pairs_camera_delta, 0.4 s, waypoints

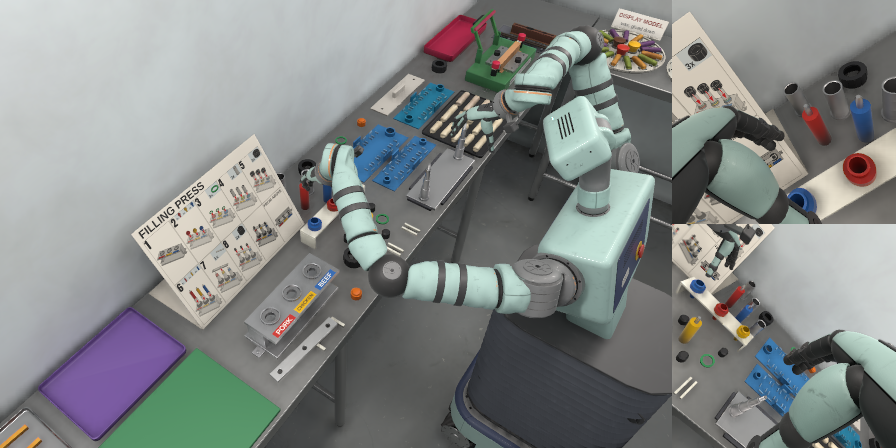R 324 -197 1299, 1 67 75, -80 -44 40, 81, tips 13 -10 103, 18 89 104, 3 90 105. L -29 -88 1432, 24 53 81, 84 30 -45, 81, tips 13 10 103, 18 -89 104, 3 -90 105. Base. Camera 1181, 0 -67 -75

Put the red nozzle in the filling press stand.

R: position x=+0 y=+0 z=-1 rotation rx=+0.0 ry=-0.1 rz=+0.1 | L: position x=+16 y=-52 z=+14 rotation rx=-6.4 ry=-5.5 rz=+10.9
